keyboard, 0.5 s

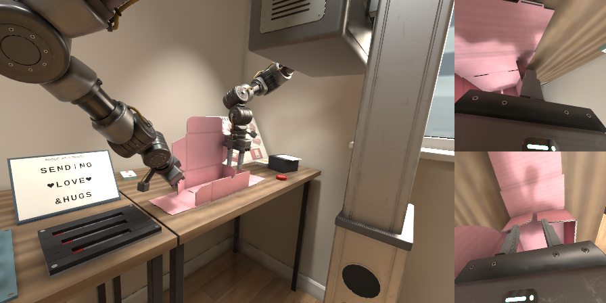R 41 223 866, -6 100 6, 74 9 -66, 46. L -170 251 693, 8 69 72, -75 -43 50, 0. Base. Camera 299, 1 19 98, 100 -5 0

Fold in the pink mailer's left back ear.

R> z3 L> d57 r1 w21 k5 e2 j10
